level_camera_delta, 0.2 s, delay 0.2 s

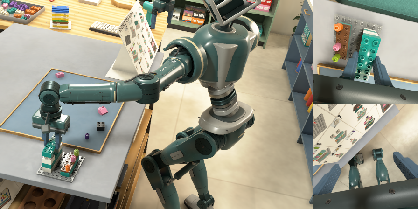R 119 730 1771, 0 100 0, 67 0 74, 110. L -243 883 980, 0 100 0, -98 0 19, 30. Base. Camera 979, 7 57 82, 99 -13 0

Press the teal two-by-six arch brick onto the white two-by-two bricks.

R500500500 L500505500500500500489
